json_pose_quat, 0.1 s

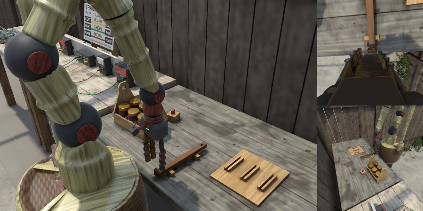R 275 71 86, 0 2 -100, 29 -96 -2, 56. Camera 14 -703 767, 30 82 -49, 93 -37 -5
{"arm": {"position": [0.275, 0.071, 0.086], "rotation": [0.010, -0.989, -0.144, -0.001], "gripper": 0.056}}

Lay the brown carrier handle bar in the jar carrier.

{"arm": {"position": [0.276, 0.064, 0.077], "rotation": [0.000, -0.988, -0.155, -0.002]}}
